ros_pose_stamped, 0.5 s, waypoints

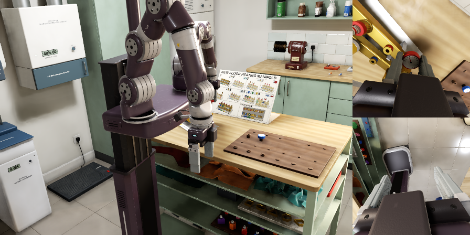R 329 -248 269, 0 0 -100, 0 -100 0, 94. L -6 627 155, 0 1 -100, 99 12 0, 36. Base. Camera 693 -1024 759, -46 81 -37, 88 48 -6
right_pose: {position: {x: 0.3294, y: -0.2477, z: 0.2688}, orientation: {x: 1.000, y: 0.000, z: -0.001, w: 0.000}}
right_gripper: {position: 0.0940}
left_pose: {position: {x: -0.0055, y: 0.6270, z: 0.1551}, orientation: {x: -0.662, y: -0.749, z: -0.003, w: 0.002}}
left_gripper: {position: 0.0363}
base: {forward: 0.0000, left: 0.0000, turn_left: 0.000}

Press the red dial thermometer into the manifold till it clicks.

right_pose: {position: {x: 0.3287, y: -0.2476, z: 0.2690}, orientation: {x: 1.000, y: 0.000, z: -0.001, w: 0.000}}
left_pose: {position: {x: -0.0630, y: 0.6117, z: 0.1483}, orientation: {x: -0.679, y: -0.734, z: -0.002, w: 0.004}}
left_gripper: {position: 0.0001}
base: {forward: -0.0001, left: 0.0000, turn_left: 0.000}
